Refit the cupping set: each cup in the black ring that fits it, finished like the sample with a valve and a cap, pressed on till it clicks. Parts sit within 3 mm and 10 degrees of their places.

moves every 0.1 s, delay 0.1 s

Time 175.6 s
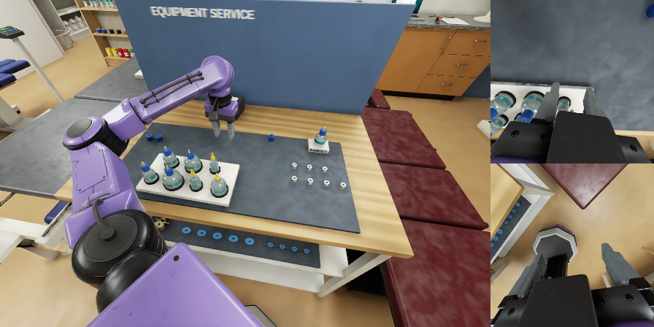C547 R616592248500600500571500429094e617556167 L485612386501600503595500470042e419574336 E541548

L558516534504500499500e558510523
L557517534504500499500
L558517533504500498500
L555517532
L551517530503500499500e564506502
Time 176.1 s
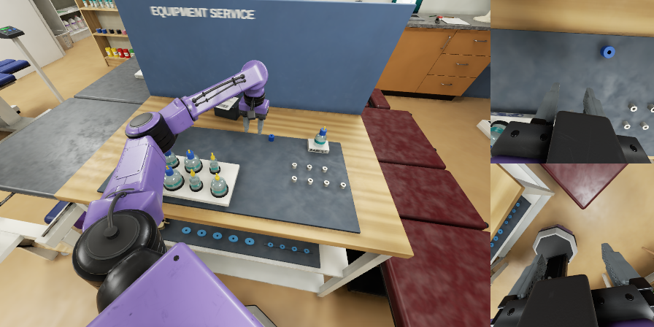C547 R616592248500600500571500429094e617557167 L511620402502600506596500471042e446578346 E541548

L541517525503500499500
L529516517
L516512510
hold
hold
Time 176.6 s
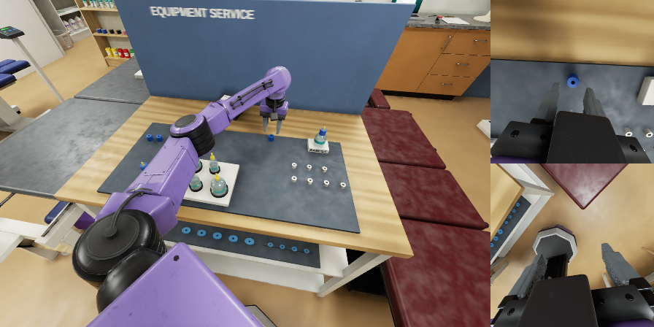C547 R615592248500600500571500429094e616557167 L528627411503600508596500471042e469579346 E541548

hold
L500500501501500500500
L500500501
hold
L499503500
L499510501
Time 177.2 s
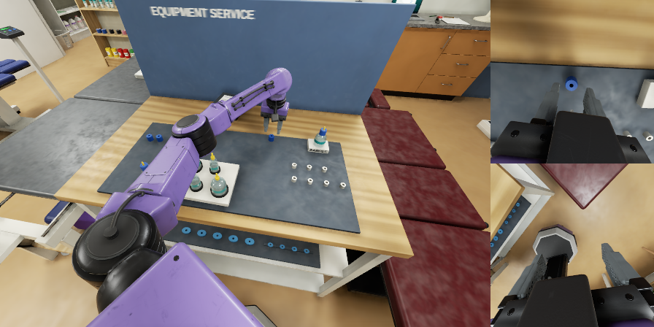C547 R616592248500600500571500429094e616557167 L529627412503599510596500471042e469580346 E541548

L499517501
L500522501
L500521500
L500517500
L500511500
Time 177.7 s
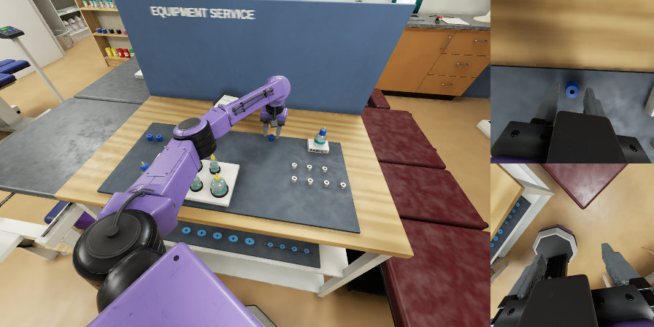C547 R616592248500600500571500429094e616557167 L528635412503599510596500470042e469582346 E541548

hold
hold
hold
L500499500500500500460
L500499500500500500460
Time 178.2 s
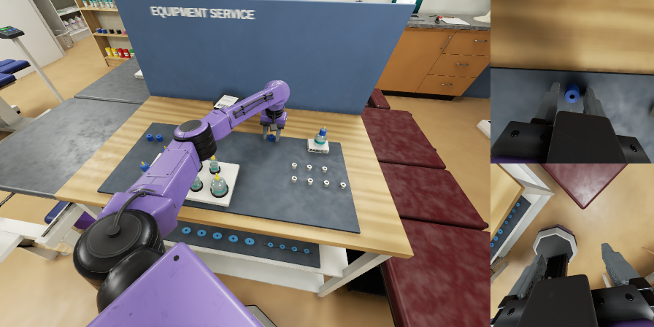C547 R616592248500600500571500429094e616557167 L528637412503599510596500471042e469583346 E541548

L500500500500500500467
hold
L500499500
L500492500
L499484499
L496474495e490494502
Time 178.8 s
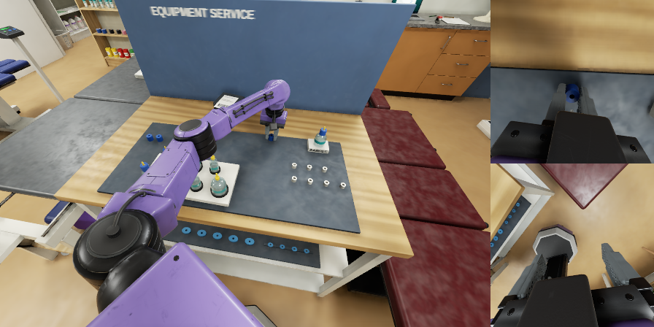C547 R616592248500600500571500429094e616557167 L528636412503599510596500471023e469583346 E541548

L489468489e478495503
L478467479500499500500
L466470469
L458474460499498500500
L454478456e436491492
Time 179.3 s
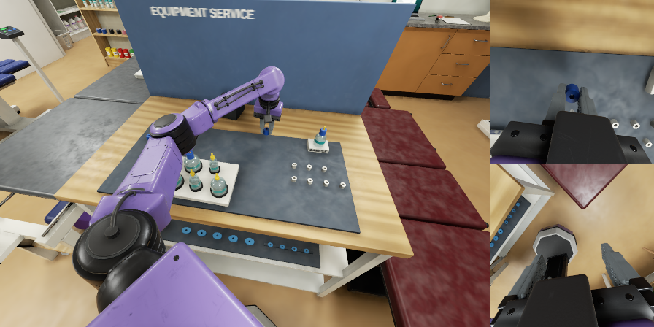C547 R616592248500600500571500429094e616557167 L520622404503599512596500471023e456580347 E541548

L453481455498498501500e440493487
L453483455498498501500e443492483
L454483455498498501500e446491479
L453483455498498500500e448491475
L453483455498498501500
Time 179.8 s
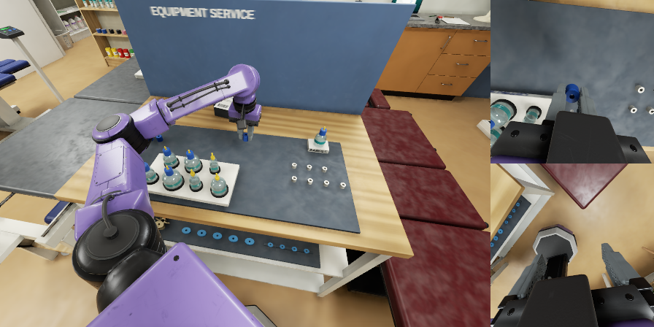C547 R616592248500600500571500429094e616557167 L499613384503599512597500474023e427576340 E541548

L453483455498498501500
L454483455499498501500
L453483455499498500500
L453484455499498500500
L453487455498498501500e461496450
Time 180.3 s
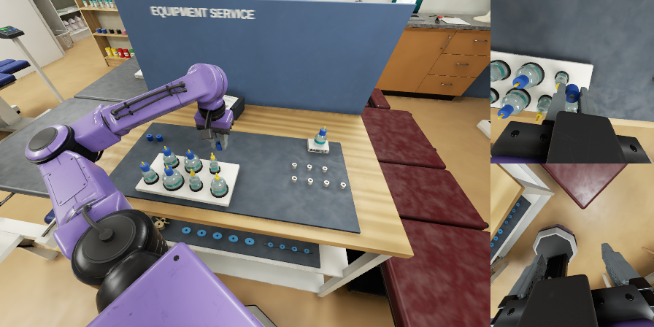C547 R616592248500600500571500429094e616556167 L478605364503599512597500477023e405572325 E541548

L456493458
L461500463498499501500
L473507473
L484512484499499500500
L493510493
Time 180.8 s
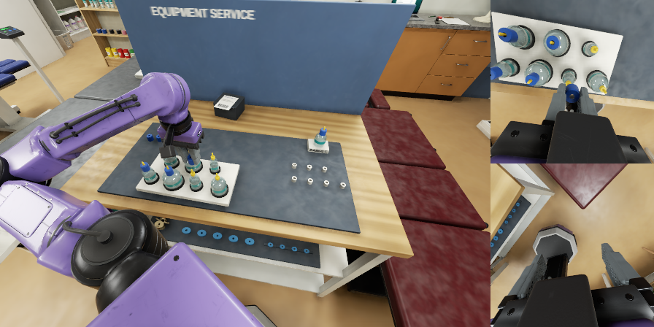C547 R616592248500600500571500429094e617557167 L462604348502599511598500479023e391572303 E541548

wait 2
L500500500
hold
L500501500
L500508500
L499515500
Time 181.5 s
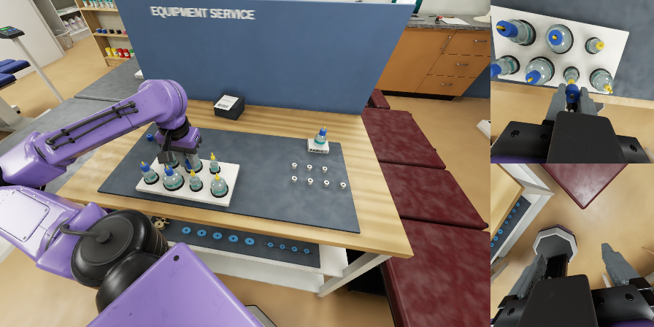C547 R616592248500600500571500429094e617557167 L460607346502599510598500479023e390573299 E541548

L499522500
L500524500
L500523500
L500520500
L500515500
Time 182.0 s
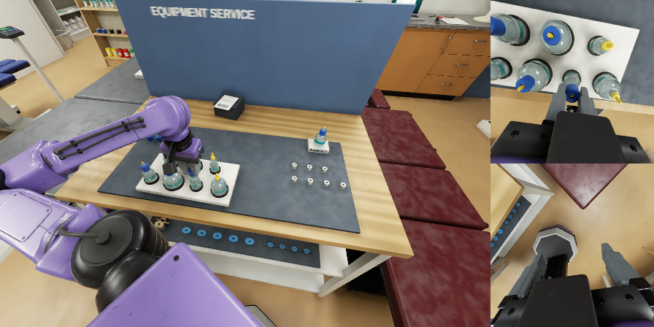C547 R616592248500600500571500429094e617557167 L460616347502599510598500479023e389574297 E541548

L500512499
L500511499
L500513500
L500514500
L500511500
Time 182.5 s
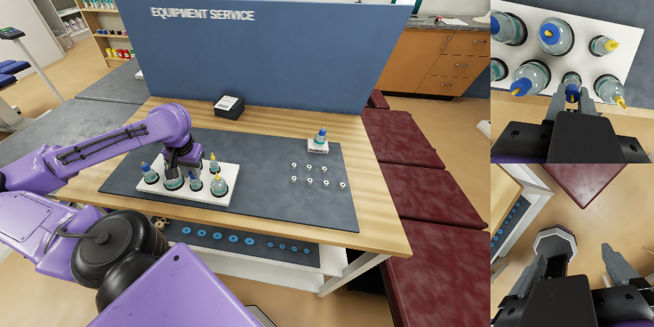C547 R615592249500600500571500429094e616557168 L460620347502599512598500480024e388575297 E541548

L500504500
L500498500
L500494500
L500492500
L500493499
